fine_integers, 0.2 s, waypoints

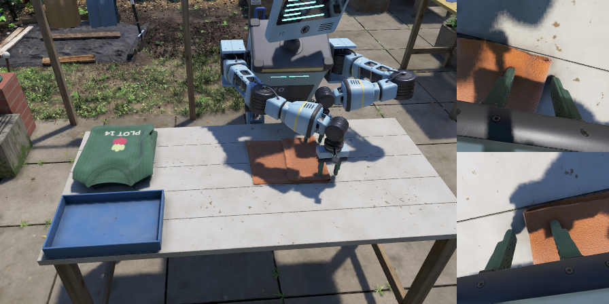R 590 90 823, 0 1 -100, 2 -100 -1, 52. L 377 83 824, 0 -8 -100, -1 100 -8, 52. Base. Camera 1652 -369 1798, -78 5 -63, 7 100 0
59012,8981,82310,-31282,-388,69,5151,37664,8274,82444,-190,31348,-1309,5249,0,0,0

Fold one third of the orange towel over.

59010,8982,81911,-31289,-380,48,5152,37663,8274,81944,-191,31337,-1176,5249,-11,12,0
